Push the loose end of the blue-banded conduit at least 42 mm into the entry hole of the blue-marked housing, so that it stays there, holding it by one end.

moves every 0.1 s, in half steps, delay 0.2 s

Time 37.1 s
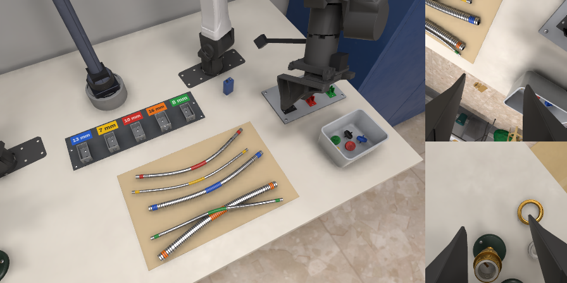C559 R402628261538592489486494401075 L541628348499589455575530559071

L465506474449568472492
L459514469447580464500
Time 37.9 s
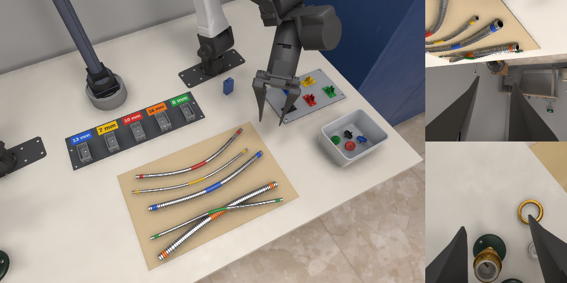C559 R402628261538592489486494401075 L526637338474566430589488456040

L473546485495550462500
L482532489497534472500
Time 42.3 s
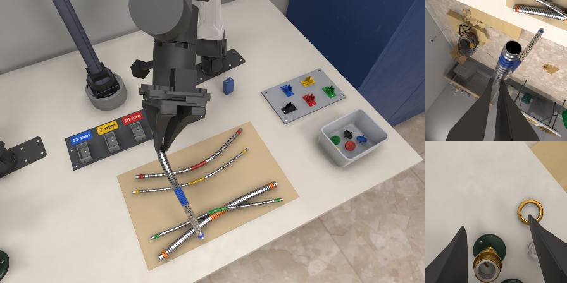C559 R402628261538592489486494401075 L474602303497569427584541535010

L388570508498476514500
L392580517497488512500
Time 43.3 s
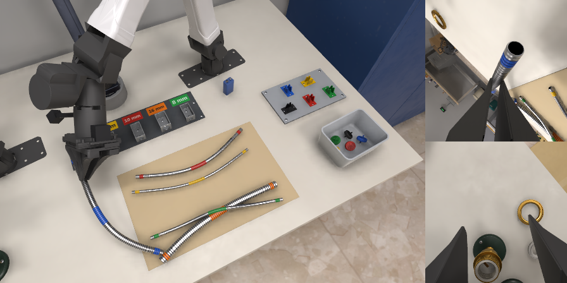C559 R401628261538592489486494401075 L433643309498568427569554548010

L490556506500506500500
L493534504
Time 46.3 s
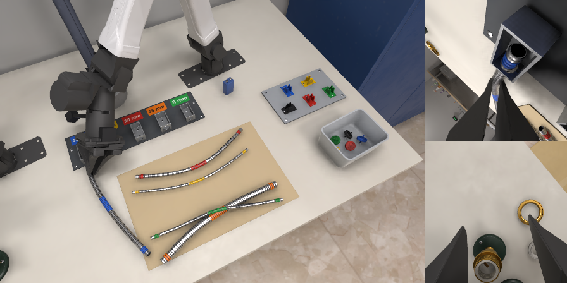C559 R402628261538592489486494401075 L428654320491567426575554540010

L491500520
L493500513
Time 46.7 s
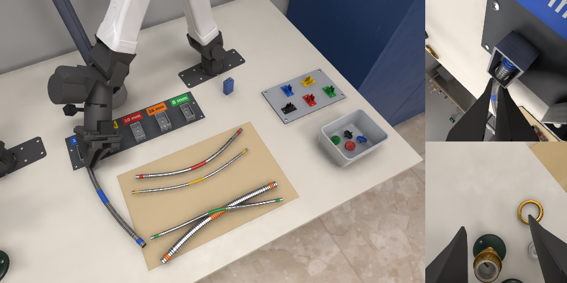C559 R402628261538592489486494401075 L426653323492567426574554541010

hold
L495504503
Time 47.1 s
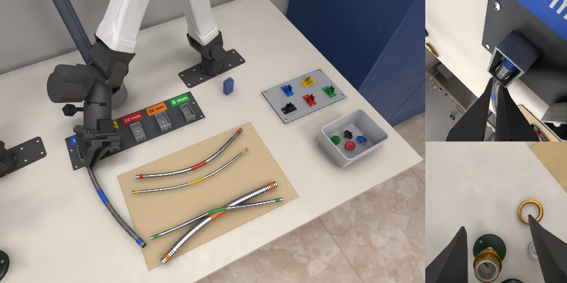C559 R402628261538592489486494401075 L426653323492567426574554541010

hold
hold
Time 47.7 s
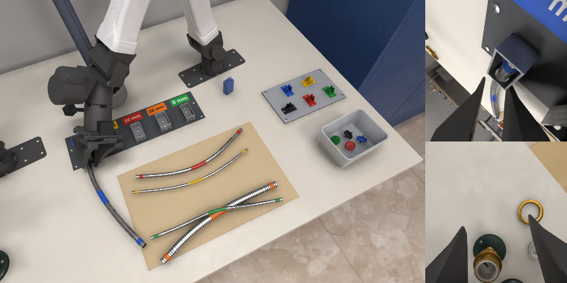C559 R402628261538592489486494401075 L427654323491568427574554541026

L551416501500500500513
L564412502
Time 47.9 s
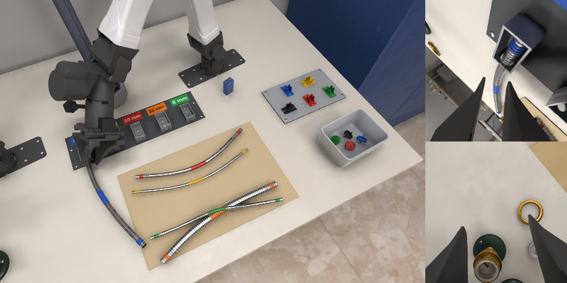C559 R401628261538592489486494401075 L431647322491568427574554541026

L571416504500500500523
L571432504
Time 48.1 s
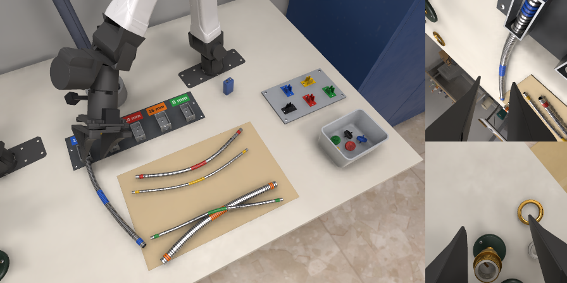C559 R402628261538592489486494401075 L436638322491568427573554541039

L567450503
L545472503
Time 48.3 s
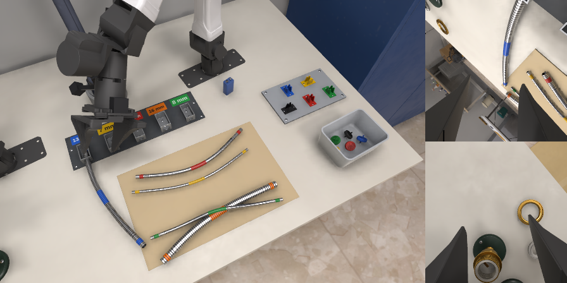C559 R402628261538592489486494401075 L443631323490568427573554541060

hold
hold
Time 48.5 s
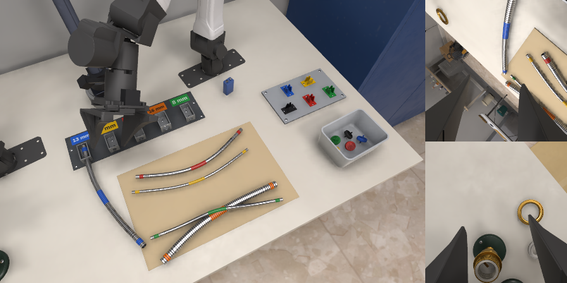C559 R402628261538592489486494401075 L448628323491568427573554541060

hold
hold
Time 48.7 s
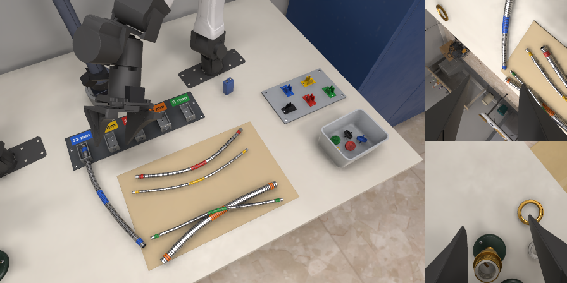C559 R402628261538592489486494401075 L449627323491568427573554541060

hold
hold
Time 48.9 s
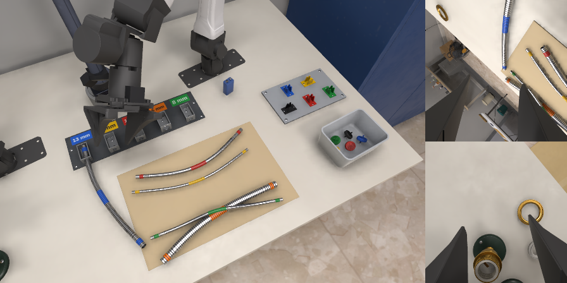C559 R402628261538592489486494401075 L449627323491568427573554541060

hold
hold
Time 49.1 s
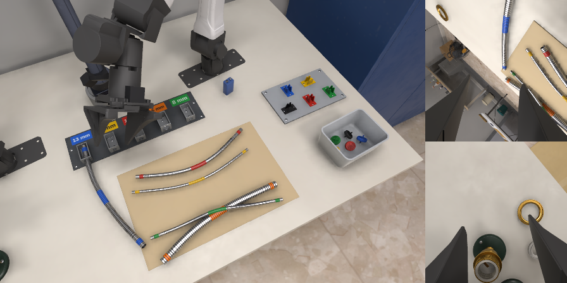C559 R402628261538592489486494401075 L449627323491568427573554541060

hold
hold
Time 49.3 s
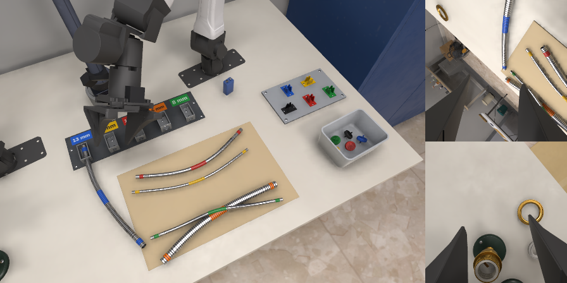C559 R402628261538592489486494401075 L449627323491568427573554541060

hold
hold
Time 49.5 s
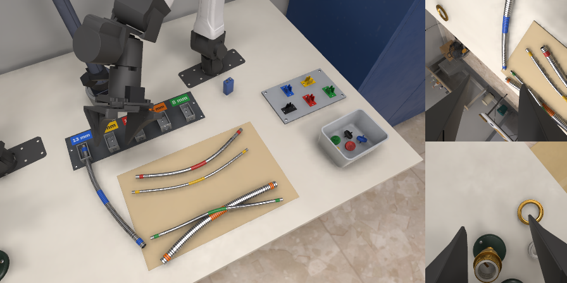C559 R402628261538592489486494401075 L449627323491568427573554541060

done
